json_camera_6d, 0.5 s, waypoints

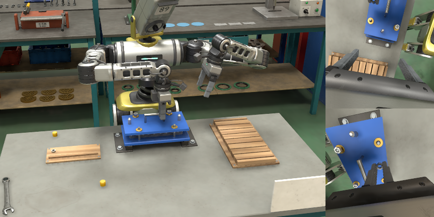R -3 29 1822, -2 89 46, 23 45 -86, 16. L 172 -85 1863, -31 87 38, -17 -44 88, 110. Base. Camera 1002, 1 -89 -45
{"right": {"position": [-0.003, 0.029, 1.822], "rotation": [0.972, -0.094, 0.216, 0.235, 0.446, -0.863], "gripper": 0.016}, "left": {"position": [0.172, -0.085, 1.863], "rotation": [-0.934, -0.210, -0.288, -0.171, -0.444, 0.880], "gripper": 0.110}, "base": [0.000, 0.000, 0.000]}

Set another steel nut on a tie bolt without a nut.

{"right": {"position": [0.048, 0.045, 1.836], "rotation": [0.982, -0.078, 0.172, 0.189, 0.448, -0.874], "gripper": 0.000}, "left": {"position": [0.172, -0.085, 1.863], "rotation": [-0.934, -0.211, -0.288, -0.171, -0.444, 0.880], "gripper": 0.110}, "base": [0.000, 0.000, 0.000]}
